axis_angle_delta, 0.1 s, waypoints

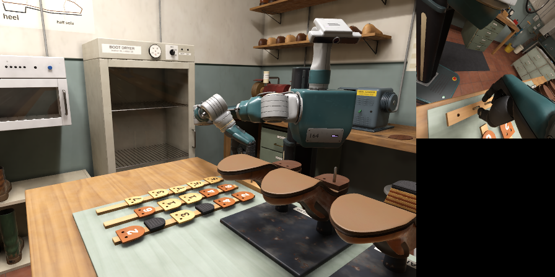R 186 -293 906, 1 1 -100, 15 99 1, 6, tips 15 32 124, 16 61 125, 6 44 74, -10 40 66, -21 39 59. Base. Camera 1098 -396 1208, -97 -3 -23, -3 100 1

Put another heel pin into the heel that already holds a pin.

position: 0.0 0.0 -0.5; rotation: -0.40 -0.12 -0.91 0.8; gripper: 0.5; thumb: 0.0 0.0 0.0; index: 0.0 0.0 0.0; middle: 0.0 0.0 -0.1; ring: 0.0 0.0 0.0; little: 0.0 0.0 0.0
base: 0.0 0.0 0.0
